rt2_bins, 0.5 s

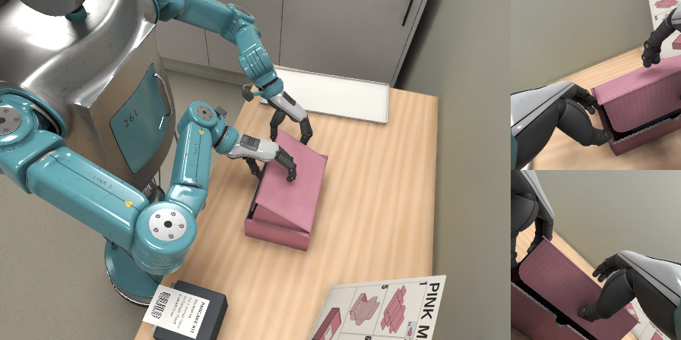R 462 -9 134, 38 1 -93, 92 3 38, 63, tips 15 7 124, 21 84 125, 4 84 125. L 461 124 93, 2 -37 -93, -99 -11 2, 45, tips 15 -17 124, 21 -77 125, 4 -77 125. Base. Camera 568 -504 848, -17 56 -81, 96 29 0

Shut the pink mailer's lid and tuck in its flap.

0 128 128 128 128 128 128 137 128 129 128 128 128 128 128 128 128 128 128 128 128 128 128 132 128 128 128 128 128 128 128 128 128 128 128 128
